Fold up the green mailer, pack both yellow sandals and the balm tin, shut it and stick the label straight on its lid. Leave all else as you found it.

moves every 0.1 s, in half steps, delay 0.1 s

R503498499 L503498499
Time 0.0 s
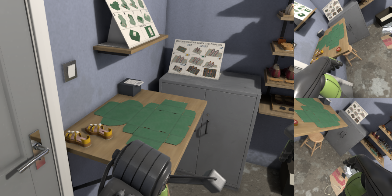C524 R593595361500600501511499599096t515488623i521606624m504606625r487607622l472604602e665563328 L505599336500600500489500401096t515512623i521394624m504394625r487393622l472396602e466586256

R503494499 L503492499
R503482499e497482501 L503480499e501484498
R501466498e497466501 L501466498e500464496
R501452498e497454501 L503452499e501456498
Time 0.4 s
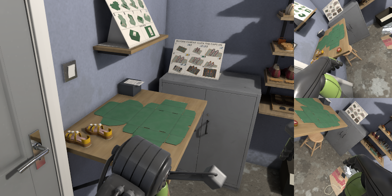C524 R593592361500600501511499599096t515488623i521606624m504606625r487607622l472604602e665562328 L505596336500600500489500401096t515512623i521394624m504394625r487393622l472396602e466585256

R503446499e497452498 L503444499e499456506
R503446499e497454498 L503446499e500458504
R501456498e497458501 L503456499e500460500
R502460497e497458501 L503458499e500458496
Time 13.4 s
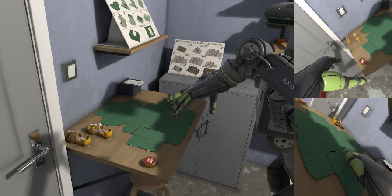C524 R555645552475597493407474473028t555604575i526640602m504653602r482645597l461621588e662599589 L540575394501600500593499462076t573463613i524373613m504372620r486380617l470394601e608561335

Li501494493m500490491r498488488l493487486
Lt487489495i500499498l497494493
Lt493496499r500497497l498496495
L502500504t494497500i500500499l499498497
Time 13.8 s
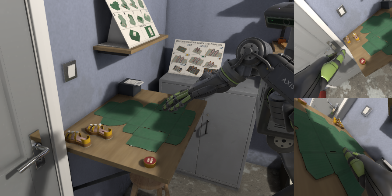C524 R555645552475597493407474473028t555604575i526640602m504653602r482645597l461621588e662599589 L540575394501600500593499462031t561400576i526358599m504348603r483356598l461379588e608561335

L495502509499504502500t496498499
L482510517499510502500t498498498i500499499l499498497
R503502502 L466518528498514503500i500499499
L454528540498520503500i501496495l500498497
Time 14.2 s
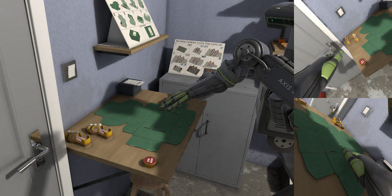C524 R555645552475597493407474473028t555604575i526640602m504653602r482645597l461621588e662599589 L538576395500600500591500459028t555397575i526361602m504347602r483355597l461379588e605562335

L447540552497526505500e426518513
L440552564499528506500l500498497e421526517
L441564574503530507500
L442578584505534508500
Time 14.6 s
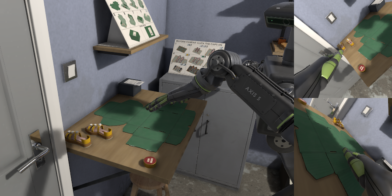C524 R555646552475597493407474473028t555604575i526640602m504653602r482645597l461621588e662599589 L525584406497600498583501444028t555396574i527359600m504347602r483355597l461380588e590566338

L447590590506534509500
L456602595507532507500e428584540
L469610596510530506500e437598548
L482614594512528507500e455606550
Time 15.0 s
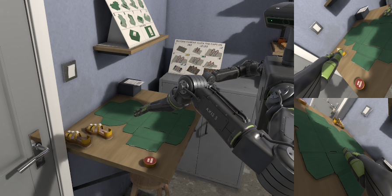C524 R555646552475597493407474473028t555604575i526640602m504653602r482645597l461621588e663599589 L512603424493600503566507425028t555396574i527359600m504347602r483355597l461380588e573579345

L494610590514524508500e471606550
L505606583513520506500e486604550
L515596575513516506500e497594547
L519584565511512505500e507582542
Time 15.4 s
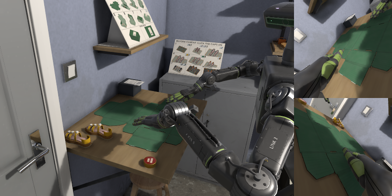C524 R555646552475597493407474473028t555604575i526640602m504653602r482645597l461621588e663599589 L509628444491599514551517415028t555396574i527359600m504347602r483355597l461380588e566601355

L521570553510510504500e510570537
L519552542507506504500e513554529
L517536529505504503500e510538522
L511518516
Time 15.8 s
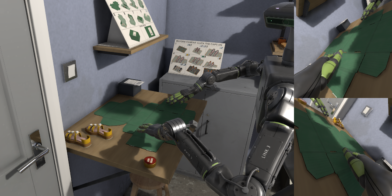C524 R555646552475597493407474473028t555604575i526640602m504653602r482645597l461621588e663599589 L512643456489597522543524413028t555396574i527359600m504347602r483355597l461380588e568616362

L506506506
hold
hold
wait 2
L507498504
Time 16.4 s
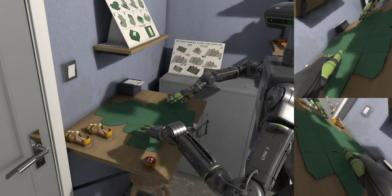C524 R555646552475597493407474473028t555604575i526640602m504653602r482645597l461621588e663599589 L513646458489597523542526413028t555396574i527359600m504347602r483355597l461380588e569618363

hold
L508498502
hold
hold
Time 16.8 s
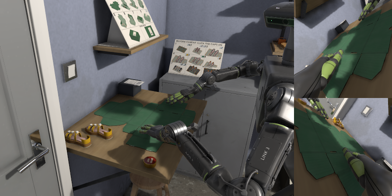C524 R555646552475597493407474473028t555604575i526640602m504653602r482645597l461621588e663599589 L514645458489597523542526413028t555396574i527359600m504347602r483355597l461380588e569618364

hold
R505528503498502499500 L502528504
R505554503 L504552505502500501500
R505558503 L505556503
R506542501499500502500 L509542501
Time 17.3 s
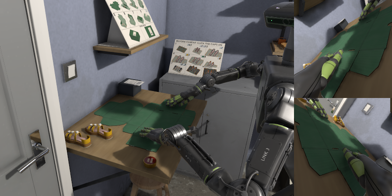C524 R555651552476597493407475474028t555604575i526640602m504653602r482645597l461621588e662601589 L513651459489597524542526413028t555396574i527359600m504347602r483355597l461380588e571620364

R528526493i501502497m500499501 L529524492
R549518485i501502498m500498501 L550516484i500499498m501501501
R564514480i502501499m501497503 L562510479i501503503m502502503l499498498
R566512480i502500499r500498503l499502497 L566508477l499498497
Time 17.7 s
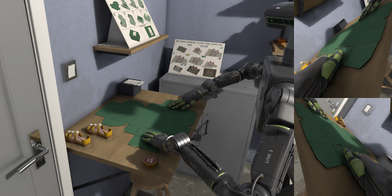C524 R559655550473596492408472474031t555604575i525644596m503656599r482646595l461621588e666601588 L518656457487596526542529414031t555396574i525356596m503344599r482354596l461379588e576621361

R566510480i502499500m502497503l499502497 L566508477i502501500m502503504r500502502
R564510480m502497504r501497504l500502497 L563508478i503501499l499497496
R564510480i502499500r501498502l500502496 L563508478i503500498m501504505r500501501l500498497
R566510480i502499500r501498502l500502496 L565508479i503501498m501504504r500502502
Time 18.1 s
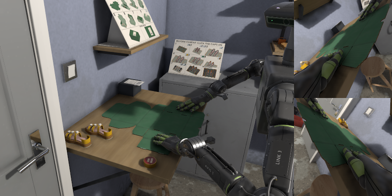C524 R571656546473596492408472474032t556604575i527645596m504656598r482647595l460621587e675595588 L530656453487596526543529414030t555396574i525356597m504345600r482354596l460379588e583616353

R568510481i502499499m501495506l500502496 L565508479
R568510485501502494500i502499499m501494507r501495505l500502497 L562506479i502502500m501505506
R547510492i501500498r501495506l500501498 L542506486i501500498r501503503
R526512500i501501497m501493508r501495506l500500499 Li500500499m501506507
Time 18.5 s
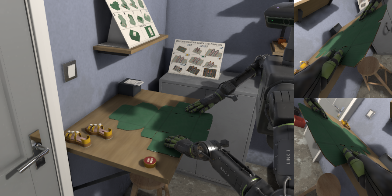C524 R583656541473596492408472473032t556604575i527645596m505656598r482647595l461622587e681587588 L542656448487596526542529414030t555396574i528357595m504344599r482354596l461379588e590611346

Ri501502496l499500500 Li499501502m501505506
Ri501502496m501493509r501494506l499501498 Lm501507507r501503503
R520512503i501502495m501492509 L510506499i499501503m501506507r501503504
R541512495501504494500i501503494m501491510r501494507l499502497 L523508493495504497500i499500501m501507507r501502503
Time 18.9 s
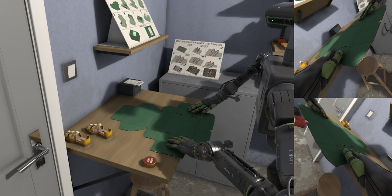C524 R585656540473596492408472473032t556604575i527645595m505656599r482646596l461621587e682586588 L543656447487596526542529414030t555396574i528357595m504345600r482355597l461379588e591610346

R562512487501508494500i501503493m501493508 L534510486495506497500i499501502m501507507
R553512490i500502496m501491510 L531508488i499501502m502508508r502503504
R535510500i499499501r502493508l500502496
Ri499497505m502490511l500502496
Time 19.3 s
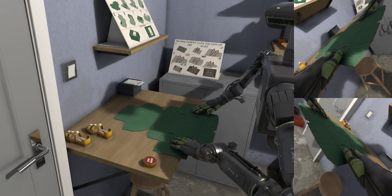C524 R590656537472596493407472476033t555604575i528648591m504656599r482647596l460622587e683582588 L547656446487596526540529413030t555396574i527356596m504345600r482355597l461379588e592606343

Rm502490511l500502496 Lm502508508r502503503
R521508508i499497504m502489511 L507506500m501508509
R521490508m502489512 L507488500m501508509
R519474512501500491500m502488512r502493507 L512472500493502496500m501507508
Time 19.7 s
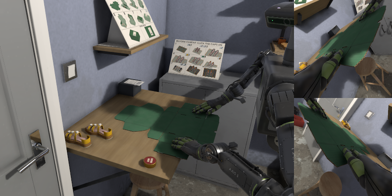C524 R591656537472596493407471476031t555604575i527645595m504655599r482646596l460622587e683582588 L547656446487596526540529413029t555396574i527357597m505346601r483355598l461379588e592606343

R505478526500496496500r501494505 L521474504495510497500m501506507r500500501
R487490541498490499500m499493506r500500499 L534488507498518499500m500501502r499498498
R474496550498490503500m498494505r499505495 L541496509500520500500i500499500m499495495
R471498548497490505500m498497502 L540498511500520500500m499496495r499498497
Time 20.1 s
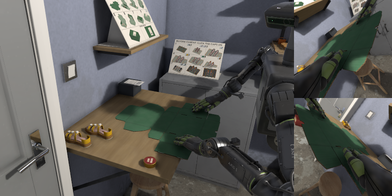C524 R588652541475596492408474472026t555604575i526644596m507646609r484639603l461622587e682577589 L551651446491596525535527410026t555396574i526357597m506353609r483356599l461379588e589600342

R470500541497492505500m498499500r499504496 L539498510500518500500r499497497
R472500534498492503500m498501499 L537500509500516500500m500499498
R475498534500492504500m499507494 L535500508500516500500i501499499m500495494
R474498538500490504500m500508493 L535500508500518500500r500498498
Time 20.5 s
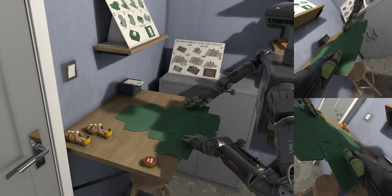C524 R580651551472595488410470467025t555604575i526644596m504643611r483644598l460622587e681581589 L558651448494596526522527406027t555396574i526356597m505352608r482355598l461379588e586596342

R469500547498488503500m500507493 L543500510500520500500r500500499
R460498553497486505500m500505495 L548498513500522500500i500499499r500501500
R453496558496484507500 L547504512500522500500
R442496568496482510500 L530526509500514500500r500501500
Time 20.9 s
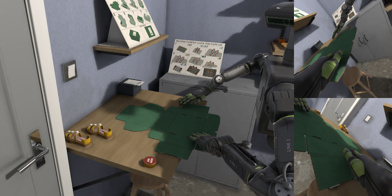C524 R571651560471594486414467461029t555604575i526644596m504652603r483645597l460622587e678589589 L566651449498596527509527404029t555396574i527355596m505349605r483356599l461379587e584596342

R432498573496482510500 L514544504r500501500
R424508559498484508500 L508530502r500501500
R414516541496486507500 L506514501m500498497r500497496
R407524525497488505500 Lm500500499r500495494
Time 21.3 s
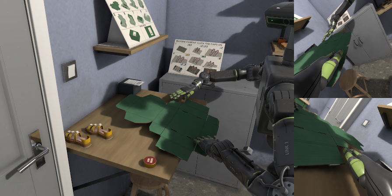C524 R556650573467592479422461451030t555604575i526644596m504653602r483645597l460622586e664607586 L569657450499596527502527404029t555396574i527355595m505349605r483359602l461379587e585600343

R409528507500490504500 Lr499495493
R428528479501492503500 Lm500500499r499496494
R450522455 Lm499496495r498497495
R466512441502496501500 Lr498497494
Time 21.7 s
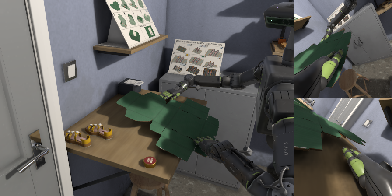C524 R537656574467591474427458446030t555604575i526644596m504653602r483645597l460622586e641616580 L569657450499596528502528404028t555396574i527355595m505350606r483356600l461378587e586600343

R469504436502494501500 L508500502m499496494r498498494l499498497
R467500435500492500500 Lm499497495r499498495
R464500436500492500500e444504477 Lm499497495
R464502436499492502500e442502476 Lm499498495r501501501
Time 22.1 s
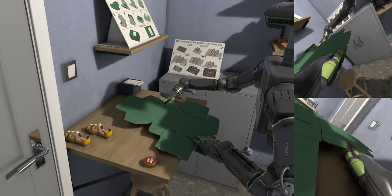C524 R528657560468591473430458442030t555604575i526644596m504653602r483645597l460622586e634619576 L569657450499596527502527404030t555396574i527355595m504348604r482355596l460379587e586600343

R470500442499492502500 L505496503497500501500m499498495r501502504
R484500465 L504480505
L500466512498496499500m501500500
R504498500 L482464536500484500500m501501502r500499500
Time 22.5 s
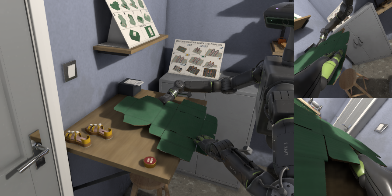C524 R521658548469591471433458439030t555604575i526644596m504653602r483645597l460622586e627620573 L568656450499596527502527404031t555396574i527355595m504346599r482355597l460379587e585599343

L462472559500474500500r500499500
L449484567500472500500m500501502
L442496568500474500500r500500499
L437508565499476502500r500499498
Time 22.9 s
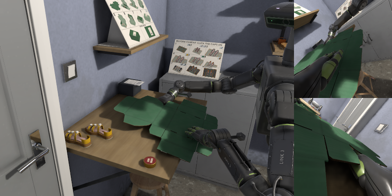C524 R522657548469591471433458439030t555604575i526644596m504653602r483645597l460622586e627620573 L560650460495596526518526405030t555396574i527355595m504347601r482355597l460379587e585617352

L442518556499480502500
L470534531r500499498
R497496505 L495546504
R472484523500504500500 L506534494
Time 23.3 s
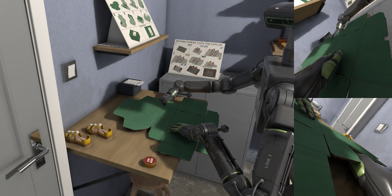C524 R521658549469591471433458439030t555604575i526644597m504653602r483645597l460622586e627620573 L548653471492596525530527409031t555396574i527355595m505345600r483356599l460379587e582631366

R453466535i501500500 L506522494i500502502m500502503r499499499
R479440515500492500500 Li500502502m500503504
R516420486500478500500 L507514497m500504505r499500500
R542420470500470500500 Li500504504m500505506r499501500l500498498
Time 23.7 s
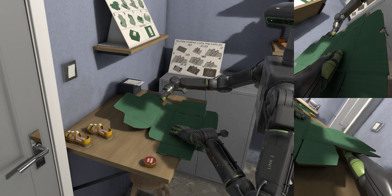C524 R515651553470591471434458438030t555604575i527644597m504653602r483645597l460622586e619616572 L548656471490596528530529409033t555396574i527353592m504342596r482352594l460378587e584631365

R555436461500466500500t502500499 Li500505505m500506507
R563456454500464500500t503500498e496484507 Li500505505m501506508r500502501l500498497
R561472458500470500500 Li500504504m500506507r499502501
R542488474498482499500t504499498 Li500504505m499506507r499501500l500499498
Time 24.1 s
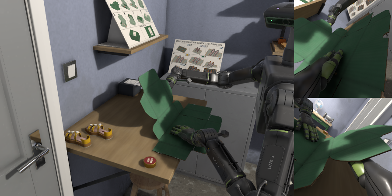C524 R525637544477591465450458424029t553605575i527644597m504653602r483645597l460622586e621611576 L549656471490596528530529409031t555396574i527356595m505344599r483354596l460377585e584631365

Rt505499499 Li499505506m499507508r499501499l500499499
Rt506498499i499500500 L502512497493498496500m498507508r499499497l499498498
Lr498498496
R511502497t505498500l500501498 Li499504505r498498495l499498498
